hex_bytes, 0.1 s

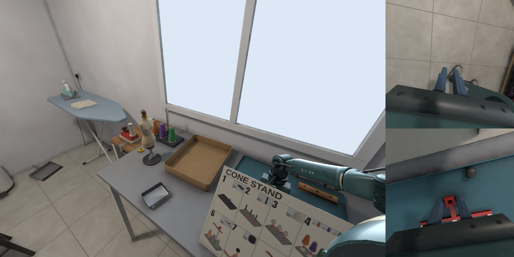R 334 628 421, -9 99 -13, -82 1 58, 32. L -344 962 -176, -6 98 21, 66 -12 75, 15. Base. Camera 1449, 0 51 86, 100 0 0

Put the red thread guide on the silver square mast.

800800800800800800C3E800800800800800800DCF800800800
